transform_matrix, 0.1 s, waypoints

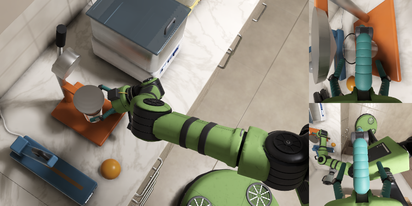R 286 21 661, 0 0 -100, 0 -100 0, 102. L 442 571 70, 11 81 -57, 82 -40 -41, 102. Camera -33 549 1184, 38 -15 -91, -22 -97 7
right matrix: 1.000 -0.001 -0.001 0.286 -0.001 -1.000 0.002 0.021 -0.001 -0.002 -1.000 0.661; gripper: 0.102
left matrix: 0.564 0.819 0.109 0.442 0.424 -0.400 0.813 0.571 0.709 -0.412 -0.572 0.070; gripper: 0.102

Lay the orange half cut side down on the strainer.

left matrix: 0.565 0.818 0.111 0.427 0.424 -0.402 0.811 0.514 0.708 -0.411 -0.574 0.095
